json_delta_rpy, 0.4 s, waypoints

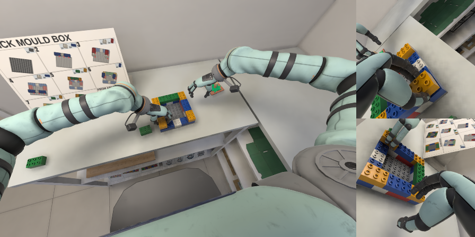R 461 -222 88, 0 0 -100, 35 94 0, 46, tips 12 10 105, 20 68 105, 5 69 105. L 391 -39 50, -6 -2 -100, -5 100 -2, 26, tips 12 -21 104, 19 -59 105, 5 -59 105. Base. Head -15 53. Camera 140 -21 528, 46 -16 -87, -26 -96 4

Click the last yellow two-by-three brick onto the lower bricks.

{"right": {"position": {"x": 0.3, "y": 1.0, "z": 0.3}, "rotation": {"roll": -0.1, "pitch": 0.0, "yaw": 0.0}, "thumb": {"thumb_x": 0.0, "thumb_y": 0.1, "thumb_z": 0.0}, "index": {"index_x": 0.9, "index_y": 1.0, "index_z": 0.0}}, "left": {"position": {"x": 0.1, "y": -0.5, "z": -2.9}, "grip": 0.14, "thumb": {"thumb_x": 3.5, "thumb_y": -28.5, "thumb_z": -11.9}, "index": {"index_x": -1.4, "index_y": 14.6, "index_z": -4.0}, "middle": {"middle_x": -0.9, "middle_y": 13.8, "middle_z": -5.5}}}
